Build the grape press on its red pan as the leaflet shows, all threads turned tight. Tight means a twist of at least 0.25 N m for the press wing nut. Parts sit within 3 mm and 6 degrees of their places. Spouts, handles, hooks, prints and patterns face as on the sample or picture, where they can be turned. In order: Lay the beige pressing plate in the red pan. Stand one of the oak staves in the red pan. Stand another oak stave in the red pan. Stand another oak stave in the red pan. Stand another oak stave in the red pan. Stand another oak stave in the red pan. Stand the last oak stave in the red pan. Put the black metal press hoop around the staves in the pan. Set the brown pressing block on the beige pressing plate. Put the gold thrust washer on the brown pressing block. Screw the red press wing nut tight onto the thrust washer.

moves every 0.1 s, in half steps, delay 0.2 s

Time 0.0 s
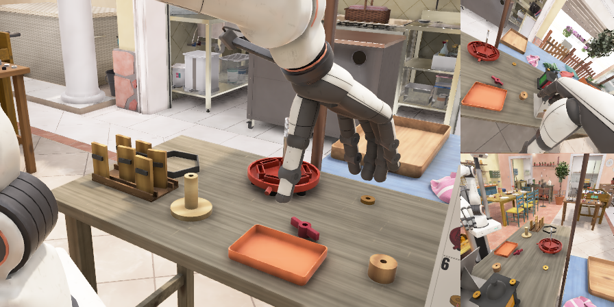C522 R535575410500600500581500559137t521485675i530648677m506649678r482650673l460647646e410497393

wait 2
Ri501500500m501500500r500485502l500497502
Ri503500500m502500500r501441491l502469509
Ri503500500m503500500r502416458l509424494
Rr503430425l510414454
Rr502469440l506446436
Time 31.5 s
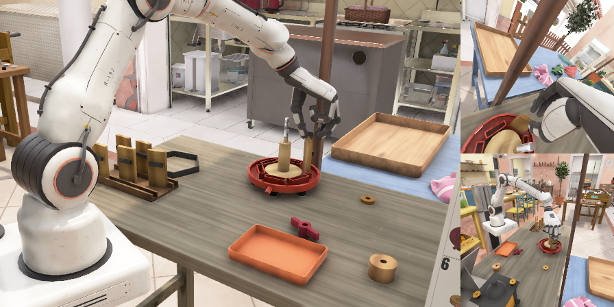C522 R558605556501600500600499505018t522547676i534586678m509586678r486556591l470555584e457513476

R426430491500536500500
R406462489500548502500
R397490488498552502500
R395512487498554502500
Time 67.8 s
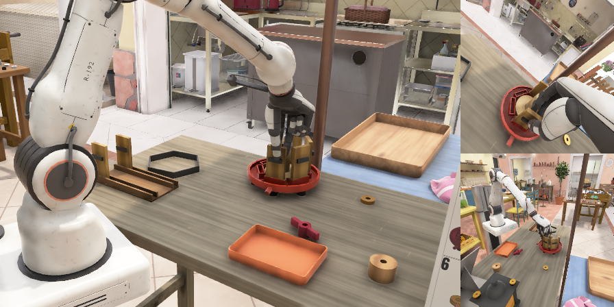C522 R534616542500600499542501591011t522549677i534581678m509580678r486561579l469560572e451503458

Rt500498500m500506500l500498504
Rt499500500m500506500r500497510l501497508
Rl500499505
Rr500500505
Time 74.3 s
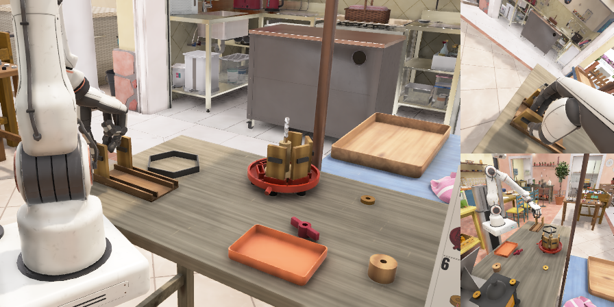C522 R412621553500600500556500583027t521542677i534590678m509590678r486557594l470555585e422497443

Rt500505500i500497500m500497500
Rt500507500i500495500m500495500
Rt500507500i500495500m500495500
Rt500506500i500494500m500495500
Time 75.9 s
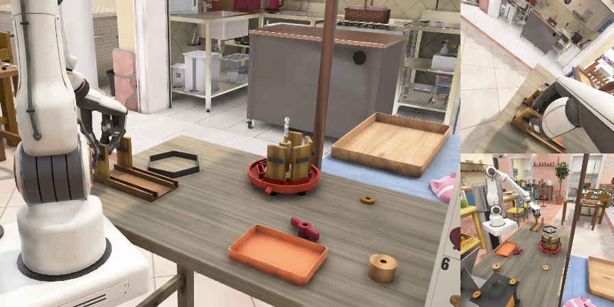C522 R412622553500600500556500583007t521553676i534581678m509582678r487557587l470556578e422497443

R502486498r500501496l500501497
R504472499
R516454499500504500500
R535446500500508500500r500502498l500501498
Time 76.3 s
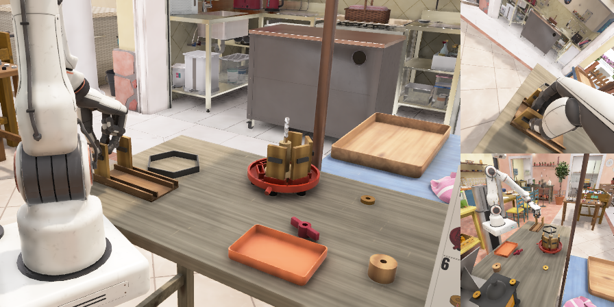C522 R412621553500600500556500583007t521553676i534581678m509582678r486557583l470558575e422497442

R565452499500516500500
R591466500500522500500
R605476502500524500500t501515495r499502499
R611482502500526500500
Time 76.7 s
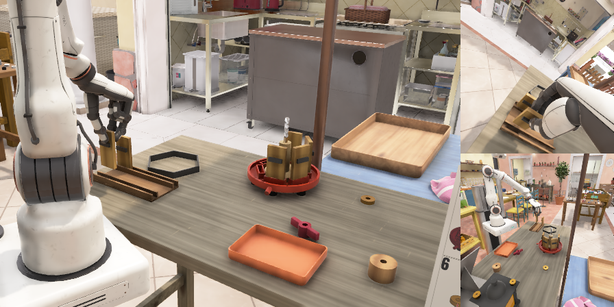C522 R420611553500600500561500579007t521553676i534581678m509582678r486559580l469559572e424497436

R612486500500528498500
R610488499500528498500
R610490499499526496500
R611488502499526496500
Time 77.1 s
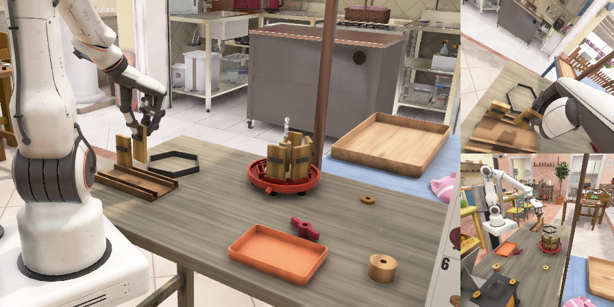C522 R443607554498600500575501566007t521553676i534581678m509582678r486561579l469559572e423497435

R609488501501526496500
R612488500501528496500
R610490499501528496500
R611490502500526498500
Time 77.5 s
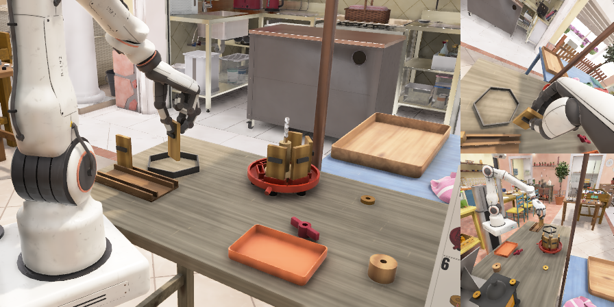C522 R466604554499600500586501551007t521553676i534581678m509582678r486561579l469559572e423497441

R609490501500526498500
R612488500501528496500
R610490499499526496500
R606494501499526496500
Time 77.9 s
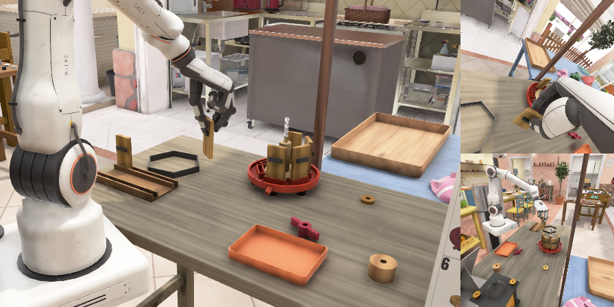C522 R490602554498600500595502533007t521553676i534581678m509582678r486561579l469559572e427498449

R597498501501524496500
R586504499501520496500
R565520497501516496500
R543534499501512496500
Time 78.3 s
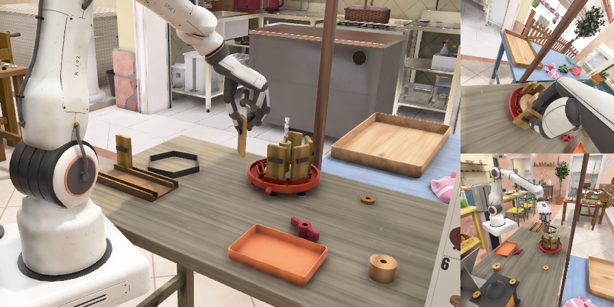C522 R512601554499600500599501514007t521553676i534581678m509582678r486561579l469559572e435500460

R520536500
R506530499
hold
R498504498
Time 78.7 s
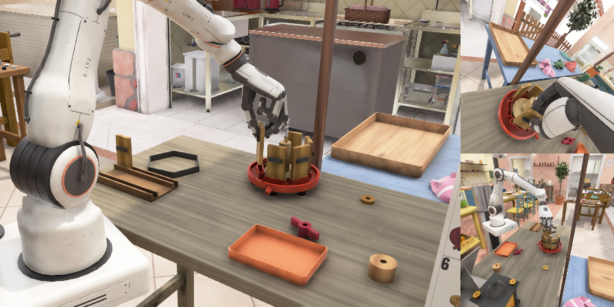C522 R523607554499600500600501505007t521553676i534581678m509582678r486561579l469559572e440503466

hold
hold
hold
hold
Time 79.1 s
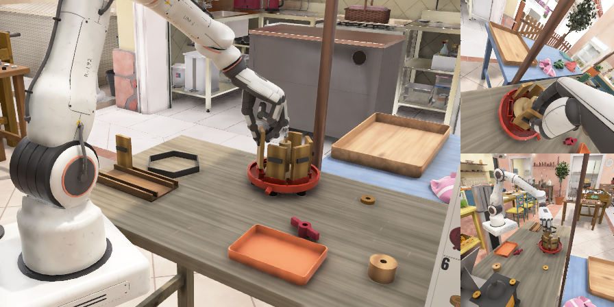C522 R523609554500600500600500506007t521553676i534581678m509582678r486561579l469559572e441503467

hold
R497496495
hold
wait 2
R502504500500502500500
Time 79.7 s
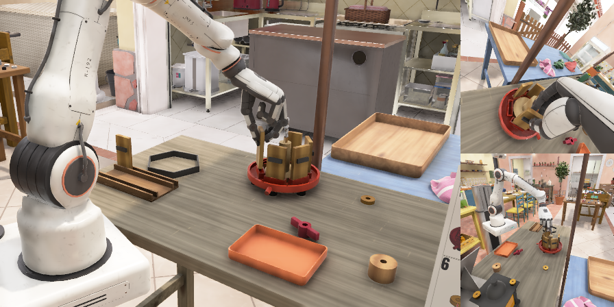C522 R522609554500600500600500506007t521553676i534581678m509582678r486561579l469559572e440503466

R504510501500504500500
R504512499502504498500
R502508498502504498500
R500508498
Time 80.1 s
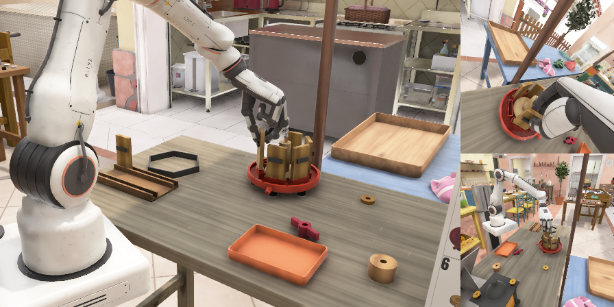C522 R523610554500600500600500504007t521553676i534581678m509582678r486561579l469559572e441504468

R500508498
R499512496
R498514498
R498514498
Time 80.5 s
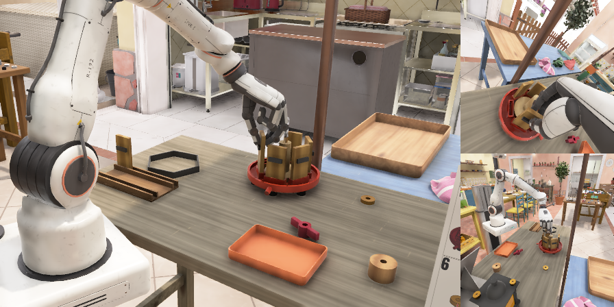C522 R523613555501600501600499502007t521553676i534581678m509582678r486561579l469559572e442504469

R500512498
hold
hold
hold
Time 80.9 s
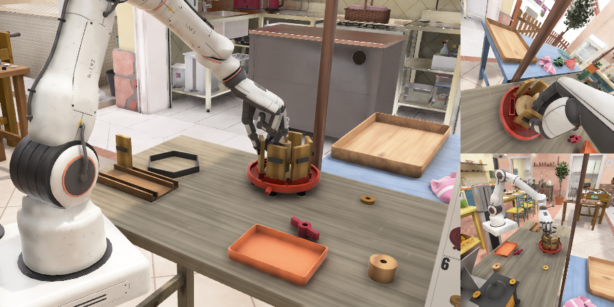C522 R523616555501600501600499502007t521553676i534581678m509582678r486561579l469559572e442505470

Rt501511497i499494498m500495498
Rt500504499i500498499m500498499
Rt500499500i500501500m500501500
Rt500499500i500501500m500501500
Rt500498500i500502500m500502500
Rt500498500i500503500m500502500
Rt500496500i500504500m500504500
Rm500502500r500499502l500499502
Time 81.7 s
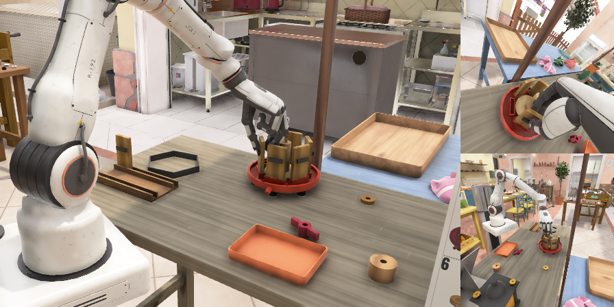C522 R523616555501600501600499502011t520551677i534582678m509584678r486561579l469559572e442505470

Rt501497500r501495505l501496504
Rt501499500r500497509l500499506
Rr500499505l501499504
Rr500500504l501499508
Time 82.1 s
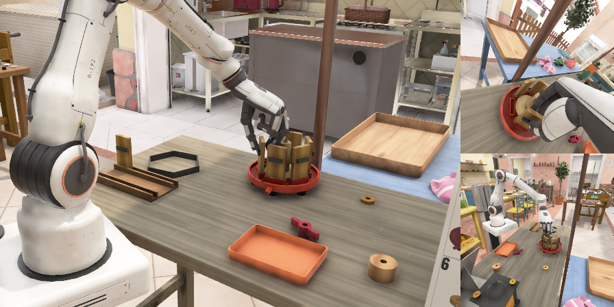C522 R523616555501600501600499502019t520547677i534586678m509587678r486559581l469558574e442505470

Rr500500503
Rl501499505
Rr500500503
Rr500500503
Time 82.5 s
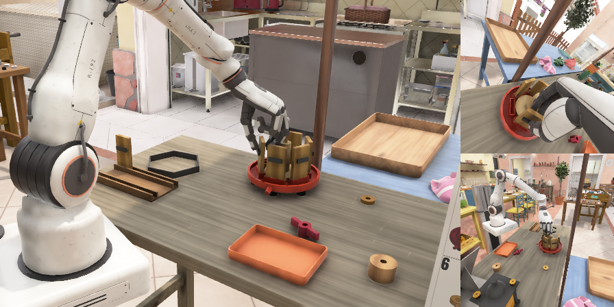C522 R523616555501600501600499502019t521546677i534586678m509586678r486557589l470555583e442505470

R498486498r500500503l500500501
R498470498
R496446497500498500500
R488432500500496500500t500498500i500503500m500503500r500500501
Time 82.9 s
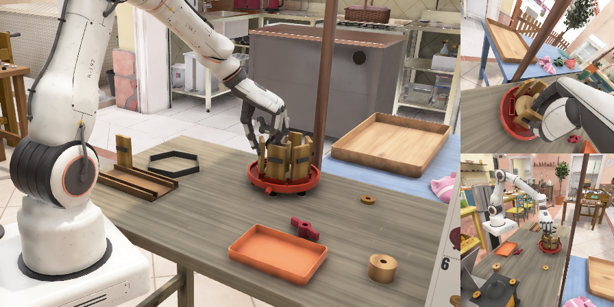C522 R523615555501600501600499502019t521546677i534586678m509586678r486557593l470555585e442505470

R457430504500488500500t500496500i500504500m500504500
R423442509500480500500
R403464511500474500500
R396486514498472502500
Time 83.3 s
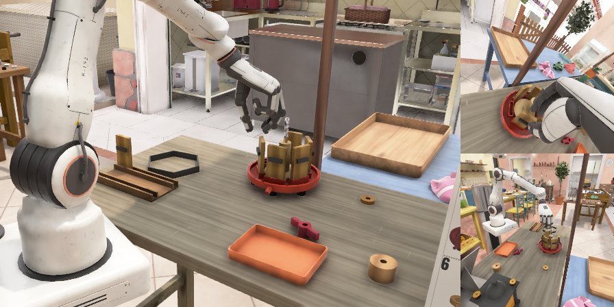C522 R517601556501600501600499509025t521544677i534590678m509590678r486557594l470555585e438502464

R394500516498470502500
R392506515500468502500
R390510513499470504500
R392510513499470504500
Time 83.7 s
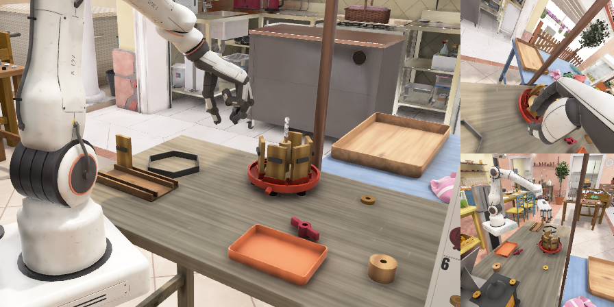C522 R495599559502600500596498529027t521542677i534590678m509590678r486557594l470555585e430499455

R392510513501470504500
R392510513501470504500
R392510513500470502500
R390510515500470502500
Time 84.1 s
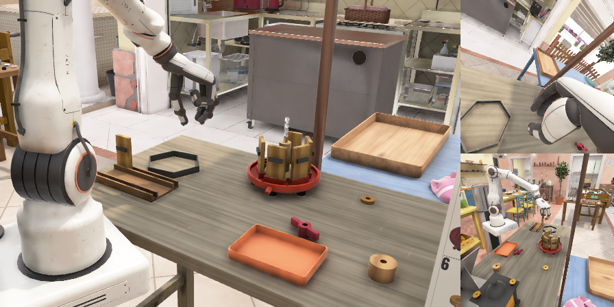C522 R472601563501600500587499550027t521542677i534590678m509590678r486557594l470555585e425498449

R392510515499470504500
R394512514499470504500
R394514514499470504500
R396518514501470504500
